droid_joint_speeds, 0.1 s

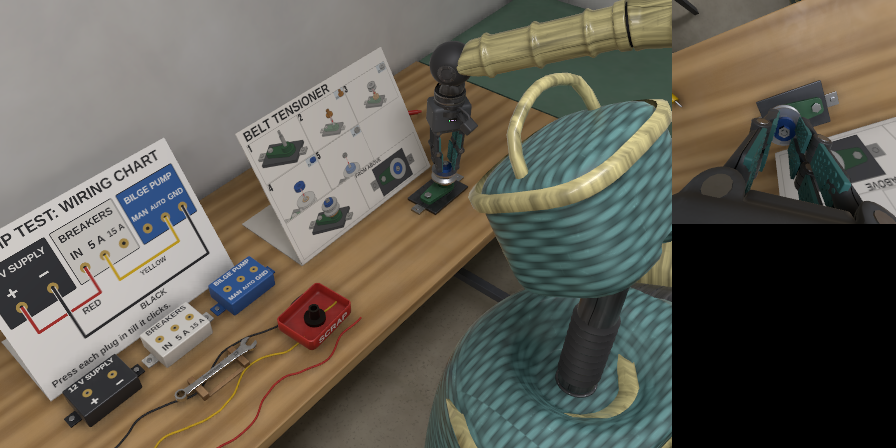R joints 148 56 22 109 -66 -68 -122, 668 -448 941, 0 0 -100, 47 88 0, 24. Torso joints 556. Base. Camera -140 439 1874, 59 -43 -69, -63 -78 -6

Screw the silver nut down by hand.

[0.00, 0.09, 0.05, 0.02, -0.04, -0.04, -0.77, 1.00, -0.001, 0.000, 0.000, 0.00]
